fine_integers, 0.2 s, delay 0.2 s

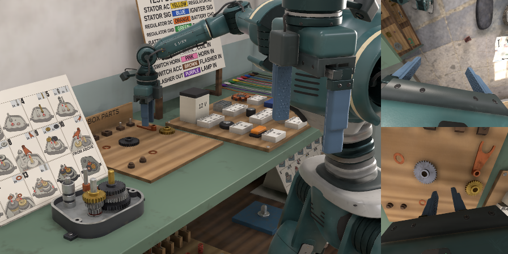R 283 -612 76, 0 0 -100, -59 -80 -1, 32. L 363 447 418, 0 0 -100, 0 100 0, 110. Base. Camera 696 994 635, -31 -89 -33, -95 33 0
28330,-61159,7635,-29787,9819,-33,3234,36256,44675,41767,-12,31414,1,11000,0,0,0

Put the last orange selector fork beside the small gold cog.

24819,-68580,5772,-29333,11199,50,3234,36257,44671,41738,-7,31414,1,11000,2,0,0
